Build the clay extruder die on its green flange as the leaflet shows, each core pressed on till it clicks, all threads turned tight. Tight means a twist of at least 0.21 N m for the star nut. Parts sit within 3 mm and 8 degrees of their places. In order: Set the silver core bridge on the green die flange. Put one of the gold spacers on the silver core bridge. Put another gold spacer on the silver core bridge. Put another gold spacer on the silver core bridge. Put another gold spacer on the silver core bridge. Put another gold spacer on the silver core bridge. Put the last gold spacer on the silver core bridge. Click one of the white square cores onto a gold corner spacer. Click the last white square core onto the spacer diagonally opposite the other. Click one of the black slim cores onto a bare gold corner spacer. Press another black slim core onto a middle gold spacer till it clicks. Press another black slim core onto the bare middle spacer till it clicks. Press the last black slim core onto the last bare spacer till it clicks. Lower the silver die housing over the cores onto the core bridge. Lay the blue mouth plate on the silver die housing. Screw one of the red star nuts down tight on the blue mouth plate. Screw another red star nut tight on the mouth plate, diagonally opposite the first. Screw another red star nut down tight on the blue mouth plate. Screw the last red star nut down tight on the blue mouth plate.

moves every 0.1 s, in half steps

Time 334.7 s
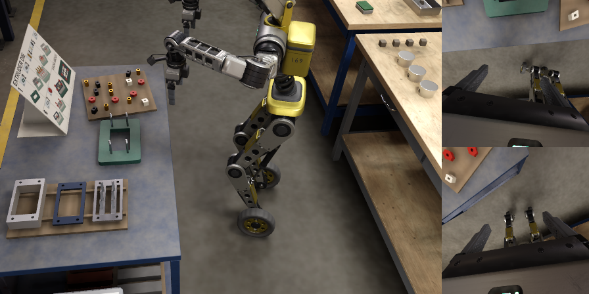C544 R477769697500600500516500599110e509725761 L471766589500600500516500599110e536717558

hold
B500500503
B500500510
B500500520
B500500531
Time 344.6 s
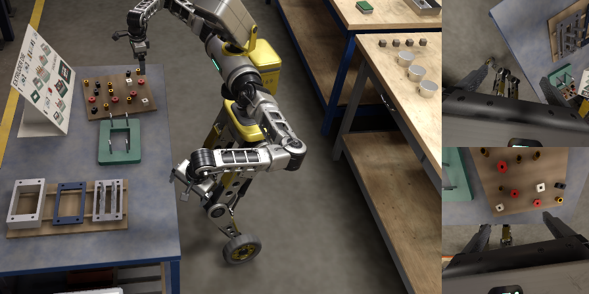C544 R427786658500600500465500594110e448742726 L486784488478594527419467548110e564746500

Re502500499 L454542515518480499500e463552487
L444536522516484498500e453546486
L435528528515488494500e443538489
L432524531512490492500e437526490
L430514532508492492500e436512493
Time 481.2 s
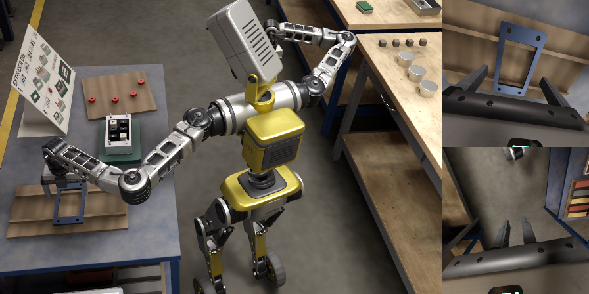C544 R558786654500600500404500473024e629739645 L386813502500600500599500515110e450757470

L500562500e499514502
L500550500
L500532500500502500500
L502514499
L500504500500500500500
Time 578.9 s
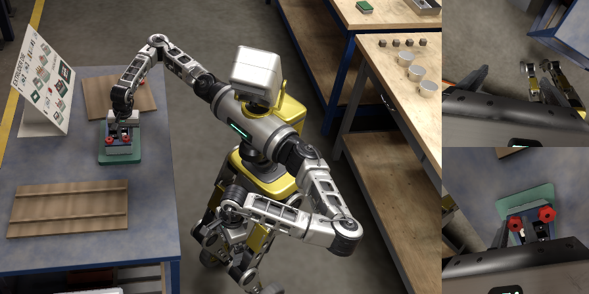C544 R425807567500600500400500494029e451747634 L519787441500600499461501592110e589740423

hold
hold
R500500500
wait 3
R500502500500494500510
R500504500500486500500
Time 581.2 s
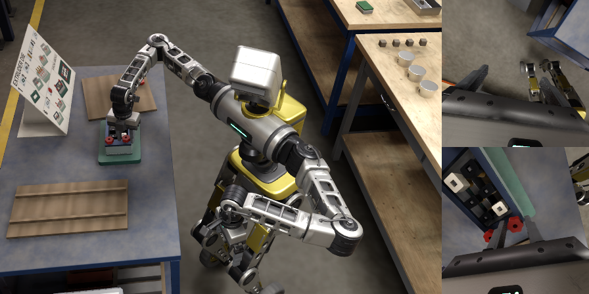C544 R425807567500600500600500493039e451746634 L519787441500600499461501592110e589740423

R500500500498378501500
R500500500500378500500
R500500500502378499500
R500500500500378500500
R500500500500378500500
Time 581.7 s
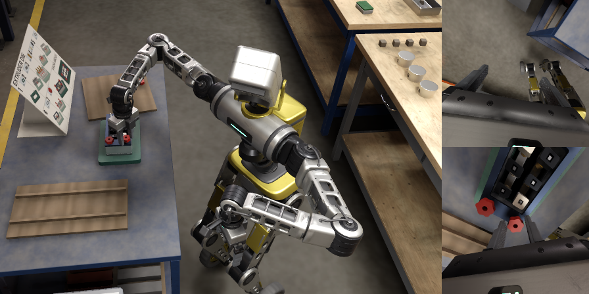C544 R425807567500600500559500581039e451746634 L519787441500600499461501592110e589740423

R500500500500378500500
R498500501500378500500
R498500501500378500500
R500500500500388500500
R502500499500428500500
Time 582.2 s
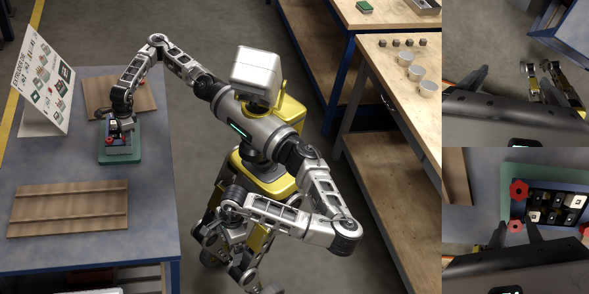C544 R425807567500600500449500586039e451746634 L519787441500600499461501592110e589740423

hold
R500500500500496500500
hold
hold
R500500500500506500461
R500500500500516500500
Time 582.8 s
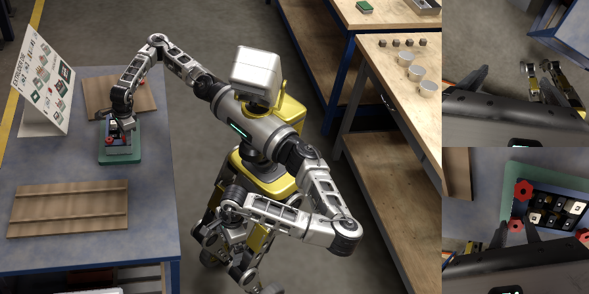C544 R425807567500600500447500585029e451746634 L519787441500600499461501592110e589740423

R500500500500536500500
R500500500500562500500
R500500500500590500500
R500500500500610500500
R500500500500620500500
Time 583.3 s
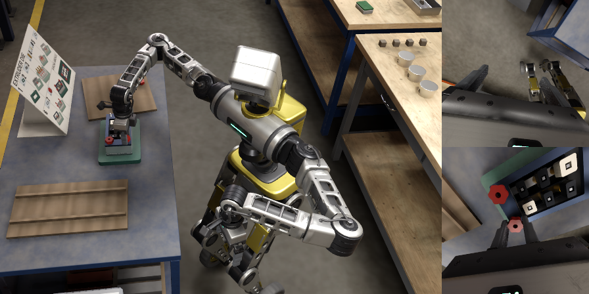C544 R425807567500600500519500598029e451746634 L519787441500600499461501592110e589740423

R499500498500622500500
R499500498500622500500e498506501
R499500498500622500500
R499500498500622500500
R499500498500622500500
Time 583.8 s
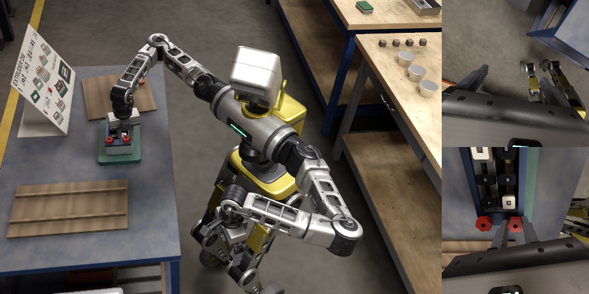C544 R425807567500600500597500526029e451746634 L519787441500600499461501592110e589740423

R499500498500622500500
R499500498500622500500
R499500498500622500500
R499500498500622500500
R499500498500622500500
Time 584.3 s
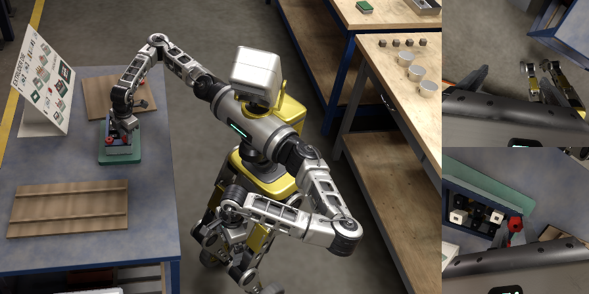C544 R425807567500600500565500424029e451746634 L519787441500600499461501592110e589740423

R499500498500622500500
R499500498500622500500
R498500499500622500500
R498500499500622500500
R498500499500622500500
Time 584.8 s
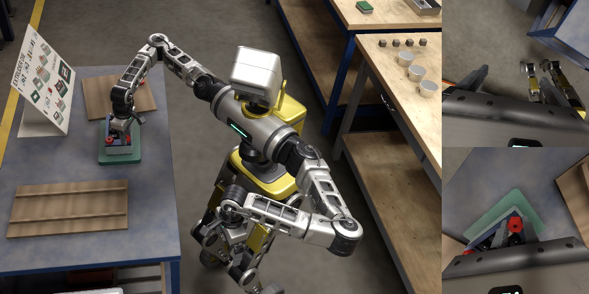C544 R425807567500600500471500404029e451746634 L519787441500600499461501592110e589740423

R498500501500622500500
R500498500500624500500
R500498500500624500500
R500498500500614500500
R500498500500572500500
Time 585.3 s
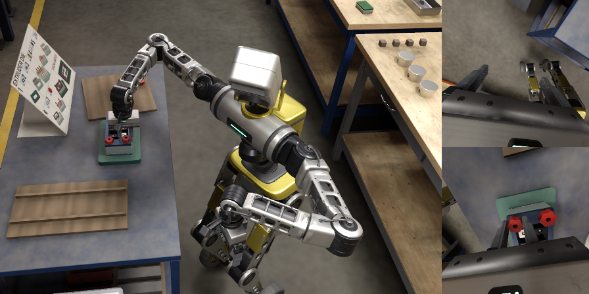C544 R425807567500600500401500483029e451746634 L519787441500600499461501592110e589740423

hold
R500498500500504500500
hold
R500498500500500500510
R500498500500494500500
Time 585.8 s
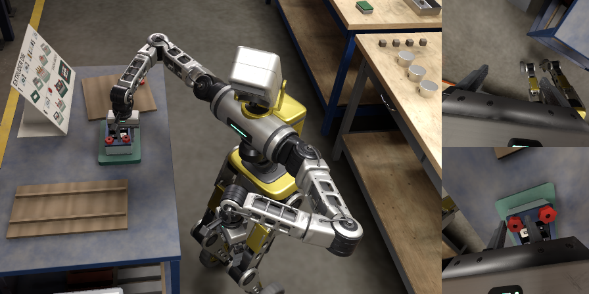C544 R425807567500600500400500495039e451746634 L519787441500600499461501592110e589740423

R500500500500486500500
R500502500500462500500
R500500500500436500500
R500500500500410500500
R500500500500390500500
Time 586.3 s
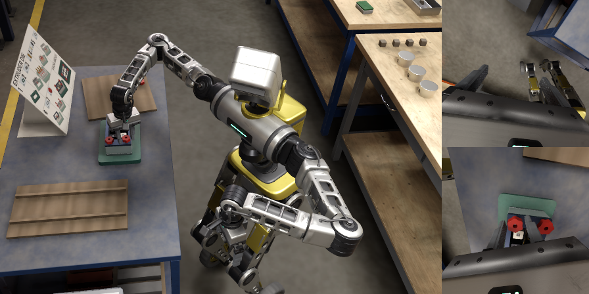C544 R425807567500600500418500443039e451746634 L519787441500600499461501592110e589740423

R500500500500380500500
R500500500500378500500
R500500500501378502500
R500500500501378502500
R500500500500378500500
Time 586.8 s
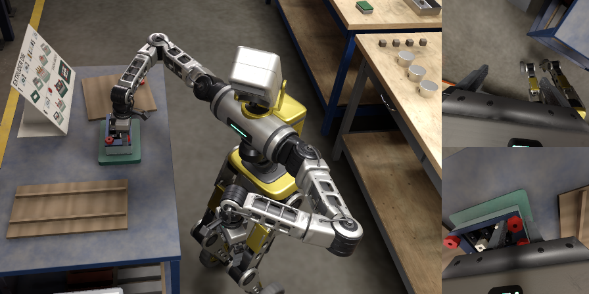C544 R425807567499600500516500401039e451746634 L519787441500600499461501592110e589740423

R500500500500378500500
R500500500500378500500
R500500500500378500500
R500500500500378500500
R500500500500378500500
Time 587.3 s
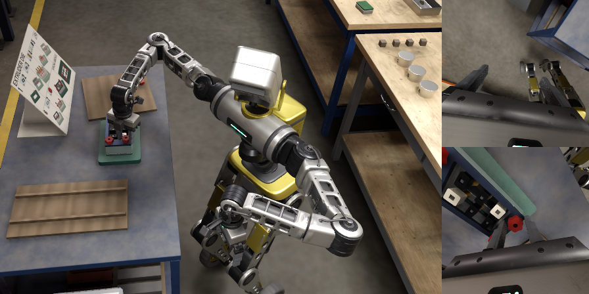C544 R425807567500600499596500472039e451745634 L519787441500600499461501592110e589740423

R500500500500378500500
R500500500500378500500
R500500500500378500500
R500500500500378500500
R500500500500378500500
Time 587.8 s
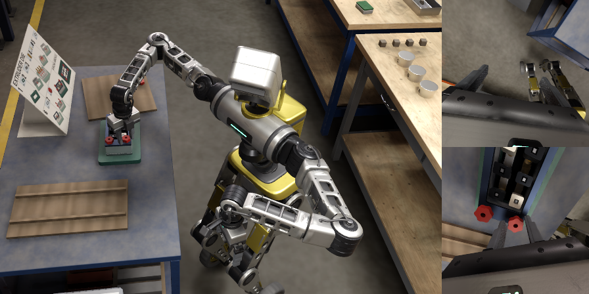C544 R425807567500600499567500574039e451745634 L519787441500600499461501592110e589740423

R500500500500378500500
R500500500500378500500
R500500500500378500500
R500500500500378500500
R500500500502386499500
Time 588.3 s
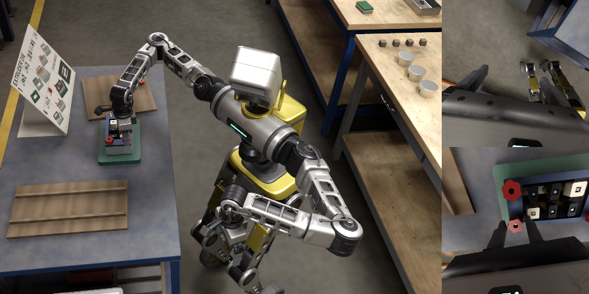C544 R425807567500600500463500593039e451745634 L519787441500600499461501592110e589740423

R500500500502428499500
R500500500500472500500
hold
hold
R500500500500508500461
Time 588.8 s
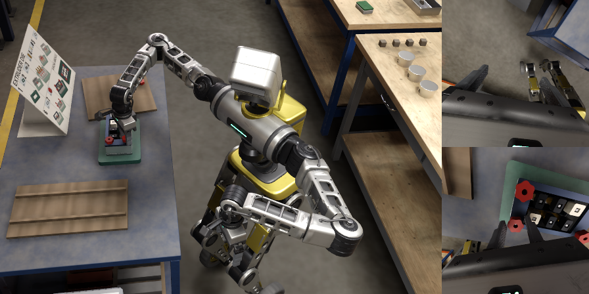C544 R425807567501600500444500583039e450746634 L519787441500600499461501592110e589740423

R500500500500516500500
R500500500500538500500
R500500500500564500500
R500500500500592500500
R500500500500612500500
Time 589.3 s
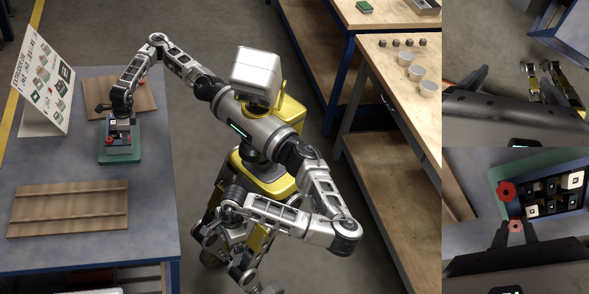C544 R425807567501600500497500600029e450745634 L519787441500600499461501592110e589740423

R500500500500620500500
R502500499500622500500
R501500498500622500500
R499500498500622500500e499508502
R499500498500622500500
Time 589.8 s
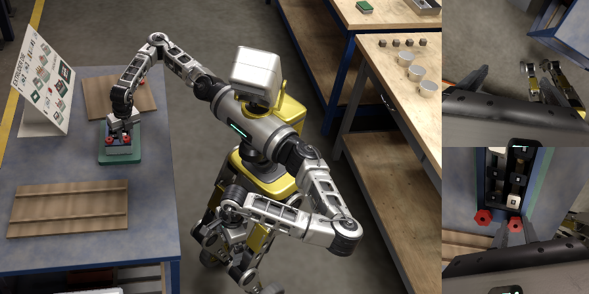C544 R425807567500600500588500547029e451745634 L519787441500600499461501592110e589740423

R499500498500622500500
R499500498500622500500
R499500498500622500500
R499500498500622500500
R499500498500622500500
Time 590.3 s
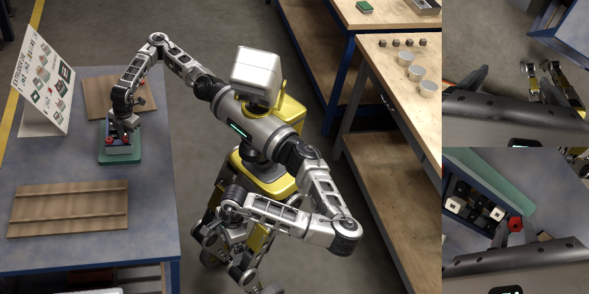C544 R425807567500600500587500450029e451745634 L519787441500600499461501592110e589740423

R499500498500622500500
R498500499500622500500
R498500499500622500500
R498500499500622500500
R498500499500622500500
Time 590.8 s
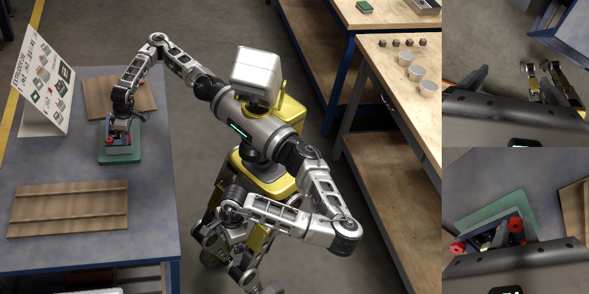C544 R425807567500600500482500402029e451745634 L519787441500600499461501592110e589740423

R498498499500624500500
R498498501500624500500
R498498501500622500500
R498498501500622500500
R498498501500614500500
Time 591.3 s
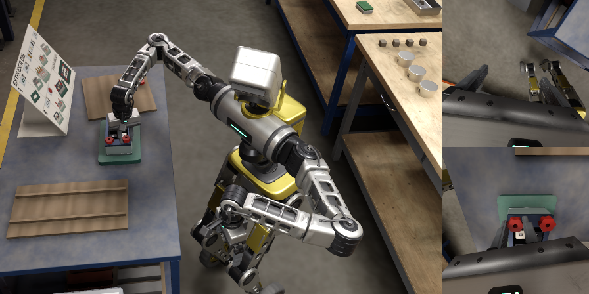C544 R425807567500600500403500474029e450745634 L519787441500600499461501592110e589740423

R498498501500572500500
R500498500500528500500
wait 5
R500496500
hold
hold
R500496500500494500510
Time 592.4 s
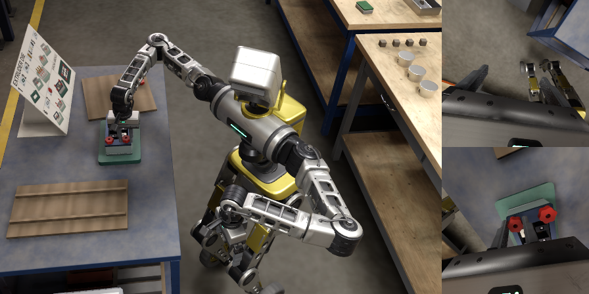C544 R425807567500600500400500495029e450746634 L519787441500600499461501592110e589740423

R500496500500484500500
R501498502500462500500
R501502502500438500500
R500502500502410499500
R500500500502388499500
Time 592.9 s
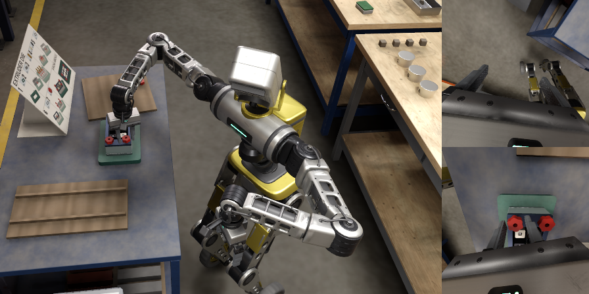C544 R425807567499600501412500452039e450745634 L519787441500600499461501592110e589740423

R500500500500380500500
R500500500500378500500
R500500500500378500500
R500500500500378500500
R500500500500378500500
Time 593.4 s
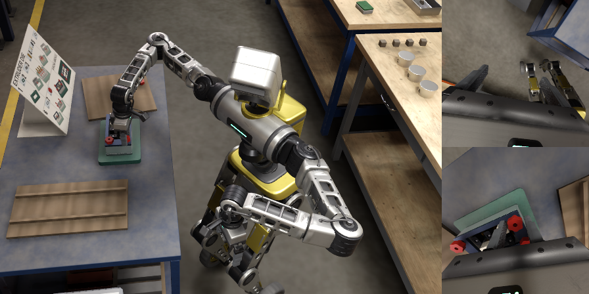C544 R425807567499600500504500400039e451745634 L519787441500600499461501592110e589740423

R500500500500378500500
R500500500500378500500
R500500500500378500500
R499500498500378500500
R499500498500378500500e498508501
